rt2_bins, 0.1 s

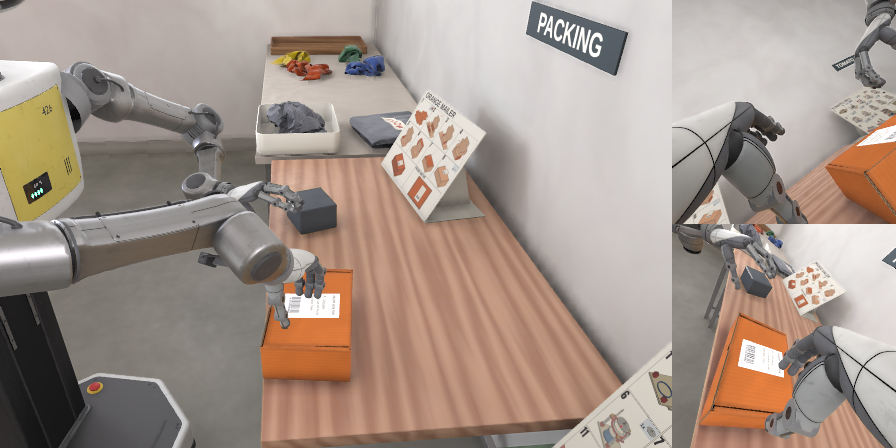R 656 -177 175, 6 8 -99, 29 95 10, 63, tips 12 12 134, 25 90 136, 7 90 135, -12 91 132. L 565 143 147, 79 -23 -57, -55 16 -82, 104, tips 9 10 133, 25 -113 135, 7 -113 136, -12 -113 132. Base. Camera 807 -876 756, -10 86 -51, 99 12 1

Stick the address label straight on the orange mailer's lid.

0 124 118 129 131 127 123 89 129 129 128 128 128 128 128 128 128 128 128 128 128 128 128 128 128 128 0 128 128 128 128 128 128 128 128 128 128 128 128 128 128 128
